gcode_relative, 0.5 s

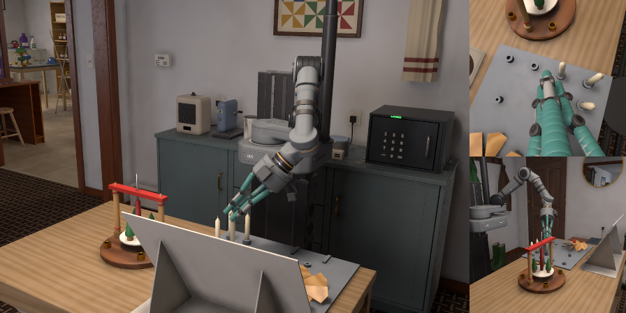R 538 123 135, 34 -58 -74, -55 -76 34, 16. Base. Camera 1651 778 675, -83 -48 -27, -51 86 2

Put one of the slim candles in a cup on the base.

G91 G1 X81.9 Y-53.7 Z40.9 A0.3 B0.4 C-7.0 S6.8
